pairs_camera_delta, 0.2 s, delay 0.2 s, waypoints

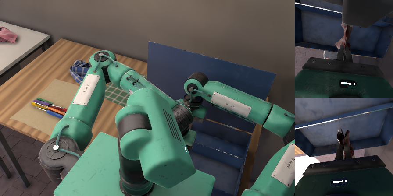R 151 129 1099, -10 85 52, 90 30 -31, 5. L 117 179 1044, 10 55 83, 91 29 -31, 4. Base. Camera 1041, 1 -72 -69

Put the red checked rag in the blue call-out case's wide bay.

R: position x=-1 y=+18 z=+17 rotation rx=+0.1 ry=+0.0 rz=+0.0 grip=-5 | L: position x=-2 y=+18 z=+17 rotation rx=+0.0 ry=+0.4 rz=+0.3 grip=-4 | base forward=+0 left=-1 turn_left=+0.0
